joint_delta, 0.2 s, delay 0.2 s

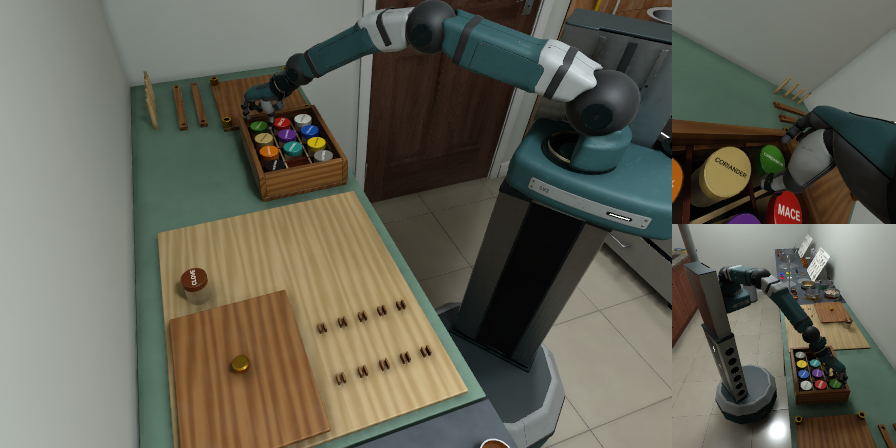R joints 87 72 51 9 -5, 112 -799 92, -4 -18 -98, 11 -98 18, 38, tips 15 10 125, 15 82 125, 6 44 67. Torso joints 750. Base. Camera 921 7 767, -60 -40 -70, -56 83 1

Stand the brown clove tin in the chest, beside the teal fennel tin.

R455415610486500503t500497500i500502500m500499506
